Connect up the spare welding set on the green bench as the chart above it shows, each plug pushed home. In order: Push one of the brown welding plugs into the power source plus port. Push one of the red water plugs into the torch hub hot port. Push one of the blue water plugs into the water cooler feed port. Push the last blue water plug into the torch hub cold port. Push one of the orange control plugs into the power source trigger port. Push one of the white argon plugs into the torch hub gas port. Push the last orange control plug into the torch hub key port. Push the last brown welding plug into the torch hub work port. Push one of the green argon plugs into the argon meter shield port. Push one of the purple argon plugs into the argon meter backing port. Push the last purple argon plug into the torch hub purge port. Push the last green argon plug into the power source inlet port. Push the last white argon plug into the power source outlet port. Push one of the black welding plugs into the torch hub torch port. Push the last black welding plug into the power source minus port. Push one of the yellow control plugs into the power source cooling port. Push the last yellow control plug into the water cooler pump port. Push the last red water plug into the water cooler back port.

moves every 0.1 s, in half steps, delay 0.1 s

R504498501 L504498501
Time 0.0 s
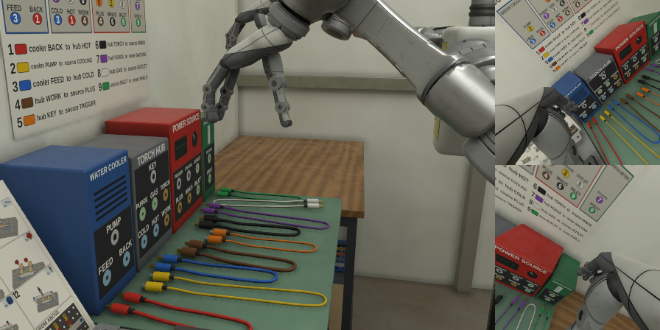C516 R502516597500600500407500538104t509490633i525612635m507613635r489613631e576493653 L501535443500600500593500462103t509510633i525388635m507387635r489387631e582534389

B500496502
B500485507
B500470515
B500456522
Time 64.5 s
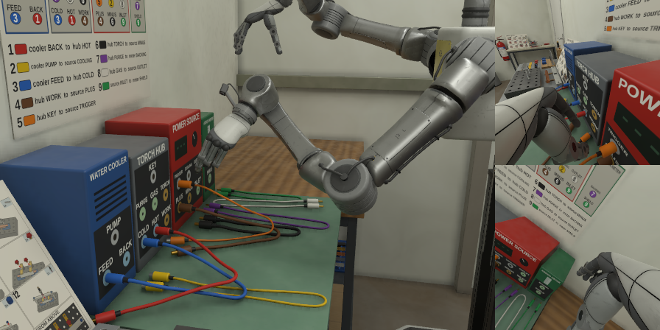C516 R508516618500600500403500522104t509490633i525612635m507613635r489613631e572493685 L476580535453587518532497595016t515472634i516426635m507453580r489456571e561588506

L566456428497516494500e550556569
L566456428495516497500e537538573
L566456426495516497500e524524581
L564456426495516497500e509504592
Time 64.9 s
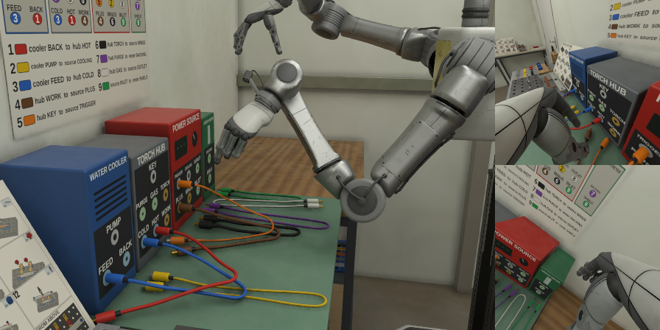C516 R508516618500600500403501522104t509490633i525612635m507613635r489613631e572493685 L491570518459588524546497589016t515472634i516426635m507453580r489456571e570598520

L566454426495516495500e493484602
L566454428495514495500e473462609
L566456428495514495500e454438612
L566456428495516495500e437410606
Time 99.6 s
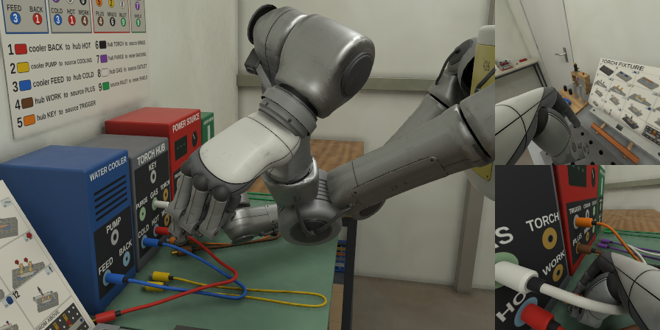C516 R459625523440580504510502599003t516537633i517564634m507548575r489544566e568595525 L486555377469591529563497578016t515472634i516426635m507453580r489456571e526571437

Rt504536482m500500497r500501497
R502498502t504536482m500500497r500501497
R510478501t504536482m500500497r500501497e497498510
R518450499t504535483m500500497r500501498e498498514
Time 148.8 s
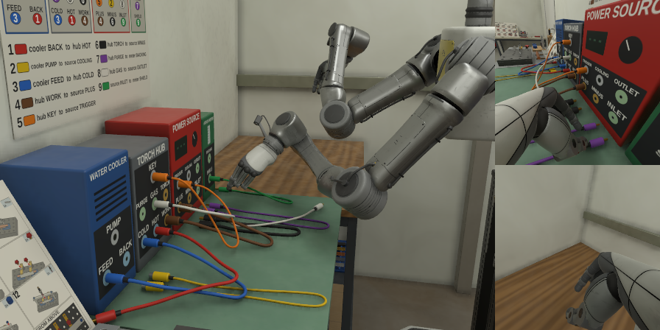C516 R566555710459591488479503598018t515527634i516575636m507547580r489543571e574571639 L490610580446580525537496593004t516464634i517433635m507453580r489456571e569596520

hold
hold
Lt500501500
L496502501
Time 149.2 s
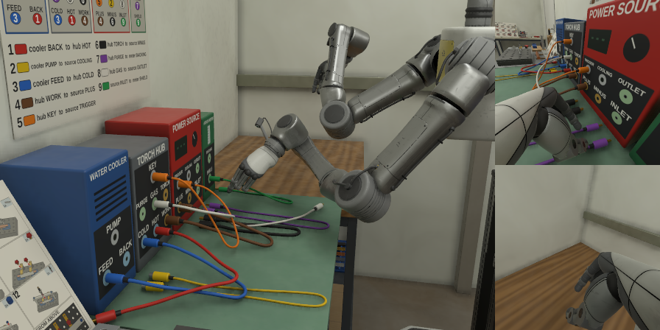C516 R565555710459591488479503598018t515527634i516575636m507547580r489543571e574571639 L490610580445580524536497593007t516466634i516432636m507453580r489457571e569596520

L477516507
L458532516
L450540519
L456540518500500502500
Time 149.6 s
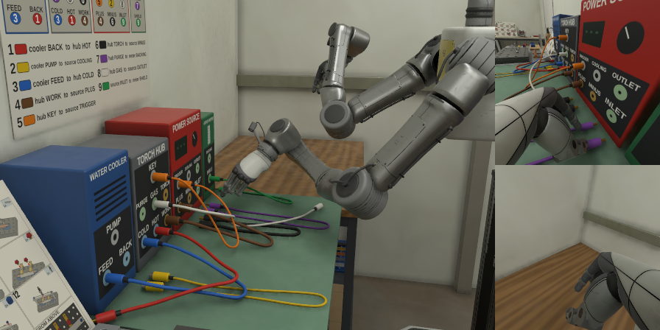C516 R565555710459591488479503598018t515527634i516575636m507547580r489543571e574572639 L482616583445580524536497593008t516467634i516432636m507453580r489457571e567594524

L469540511e488490518
L485538506e494494511
L494528501
L500518500
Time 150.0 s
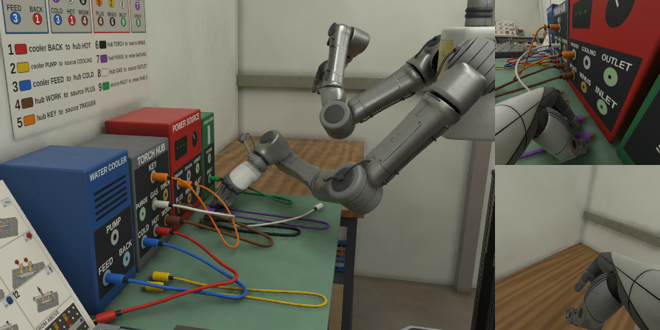C516 R566555710459591488479503598018t515527634i516575636m507547580r489543571e574571639 L477624584445580524536497593008t516467634i516432636m507453580r489457571e566593527

L502508498500500500500
hold
Lt500499500i500503500
L502500500t501496500i501506500
Li501506500
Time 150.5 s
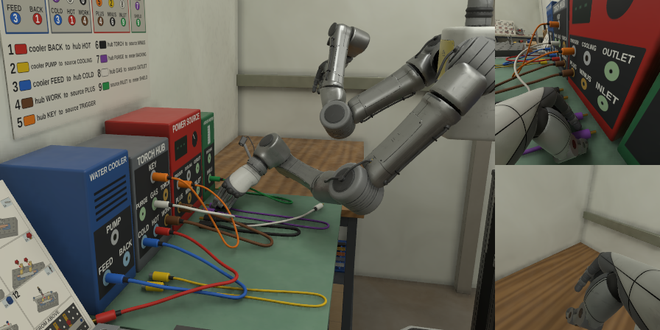C516 R566555710459591488479503598018t515527634i516575636m507547580r489543571e574571639 L477625584445580523536497593005t516465634i517435636m507453580r489457571e566593527

Lt501496500i501507499
Lt501492497i502510496m500500499r500500499
Lt502476491i504525489m500500497r500500497
Lt504463482i507536480m500500496
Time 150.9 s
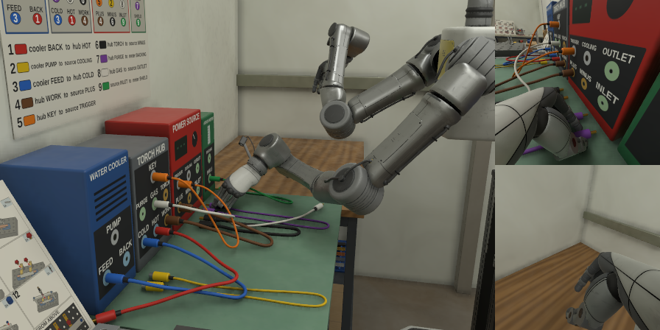C516 R566555710459591488479503598018t515527634i516575636m507547580r489543571e574572639 L478625584445580524536497593002t516464634i519438635m507453579r489457570e566594527

Lt504470487i504529486r500500497
Lt502478492i500521491m500500497r500500497
Lt502483494i502517493m500500497r500500497
Lt502478492i504521491m500500497r500500497
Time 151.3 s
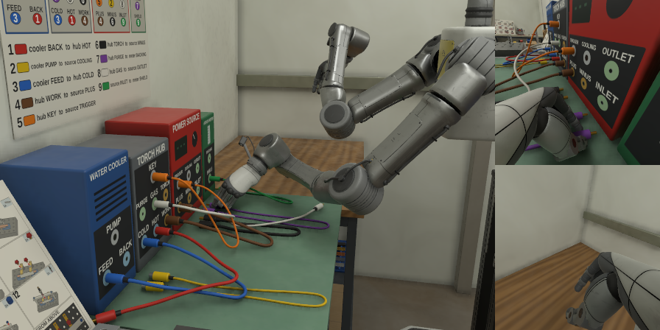C516 R566555710459591488479503598018t515527634i516575636m507547580r489543571e574571639 L478625584445580524536497593001t516463634i517438635m507453576r489457567e566594527

Lt503474489i505525488m500500497r500499497
Lt503471487i505529485m500500497r500499497
L504492497t504465483i506534481m500500497r500499497
L511466494t505462480i507537478m500500497
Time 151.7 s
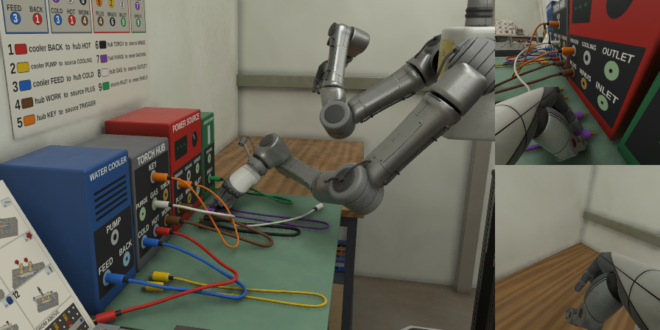C516 R566555710459591488479503598018t515527634i516575636m507547580r489543571e574571639 L478625584445580524536497593001t516463634i518439635m507452572r489456563e566594527

L517436493t504466483i506534481m500500497r500499498
L518412501500498500500t504471488i505528486m500499497e482484503
L514402516500496500500t504468485i506532483r500498499e473474522
L517414546498492498500t505464482i507535480e472468561
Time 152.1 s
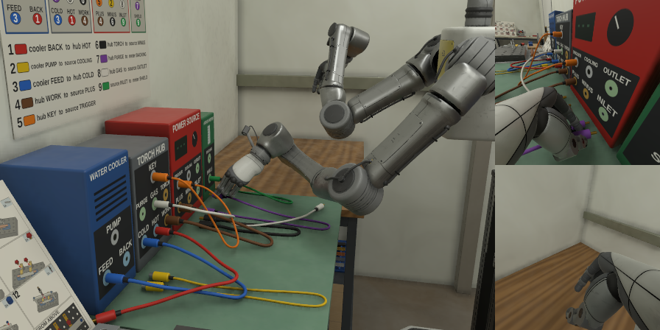C516 R566555710459591488479503598018t515527634i516575636m507547580r489543571e574571639 L481611584444580524535497594001t516462633i517438635m507452568r489455561e564591527

L521436576497488496500t505462481i508537479e481464594
L526450595497484496500t505462481e488458613
L522458596499484496500t505466484i507533482e492454612
L503468576500488498500t503474489i505527487m500499499r500500499e491452590
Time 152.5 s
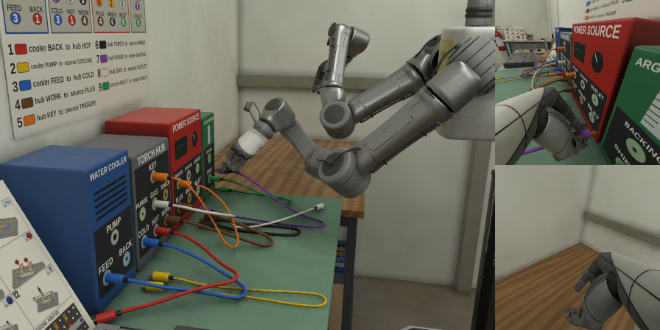C516 R565555710459591488479503598018t515527634i516575636m507547580r489543571e574572639 L485599600445581518527497596001t517462633i517439635m507451568r489453560e561583548

L485478549500494498500t502481493i503519492
L485488522t503477491i504523490
Lt503473489i505527487m500501500
Lt503475490i505525489
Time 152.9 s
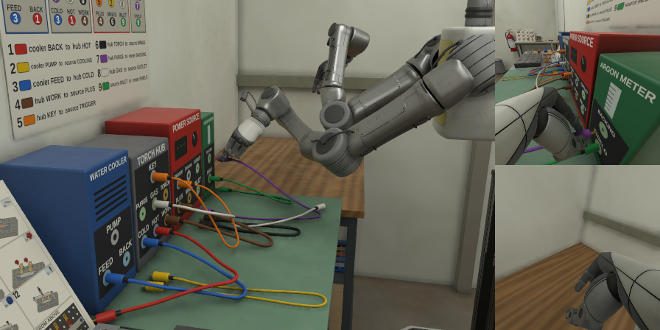C516 R565555710459591488479503598018t515527634i516575636m507547580r489543571e574571639 L482596609445582515522497597002t516463634i518438635m507450567r489453559e559578556

Lt502483494i502517493
Lt502483494
Lt502483494
L502498498500498500500t502483494r500500501
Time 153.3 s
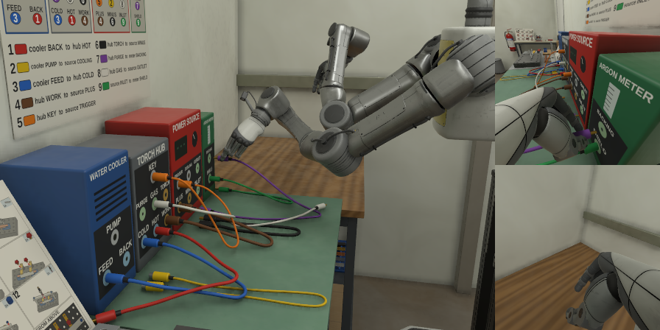C516 R566555710459591488479503598018t515527634i516575636m507547580r489543571e574571639 L483595609445582515523497597002t516463634i517438635m507451567r489453559e559578556

L499498496
L492498497
L484498498
L484498500
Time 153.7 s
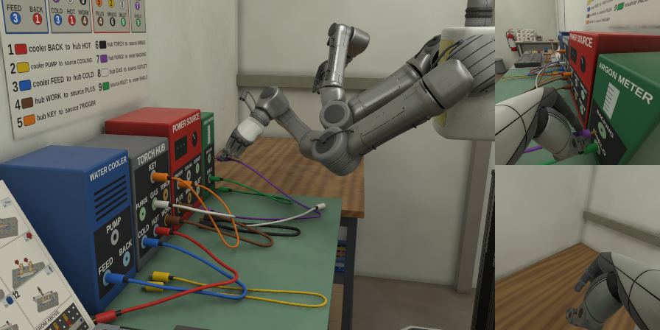C516 R566555710459591488479503598018t515527634i516575636m507547580r489543571e574571639 L481596609445582514522497598002t516463634i517438635m507451567r489453560e559577557

L490498499
L492496499
L494496499
hold
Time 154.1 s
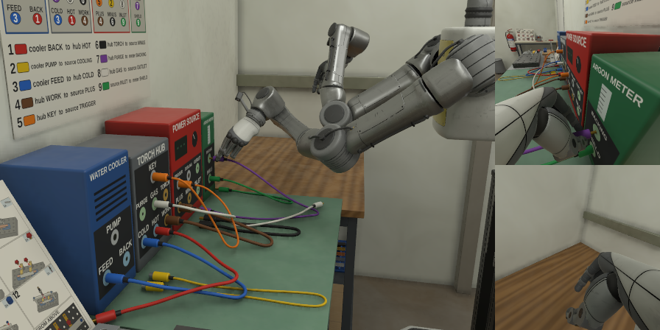C516 R566555710459591488479503598018t515527634i516575636m507547580r489543571e574571639 L478596610445582514522497598002t516463634i517438635m507451567r489453560e558575557

L500498498t502482494i503518493m500500501
Lt503477491i504522490
Lt503473489i505526488
Lt504471487i505529485
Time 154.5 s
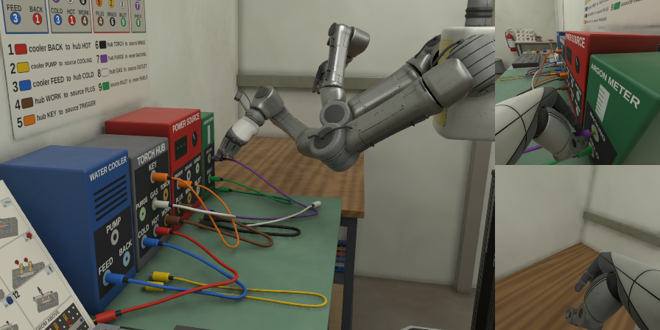C516 R566555710459591488479503598018t515527634i516575636m507547580r489543571e574571639 L478596610445582514522497598001t516462633i520438636m507451568r489453560e558575557

Lt505468485i504533482
Lt505466483i506534481
L500498498t506462481i508537479
L494498501t505464482i507536480
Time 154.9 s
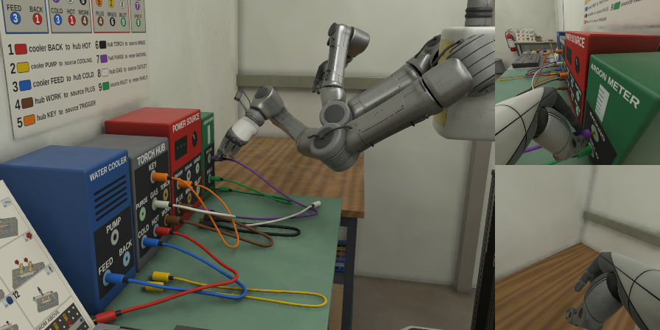C516 R566555710459591488479503598018t515527634i516575636m507547580r489543571e574571639 L478596610445582514522497598001t517462633i517438635m507451568r489453560e558575557

L492498503t503478491i504522490
Lt501496499i501504499
Lt500501500i500499500
hold
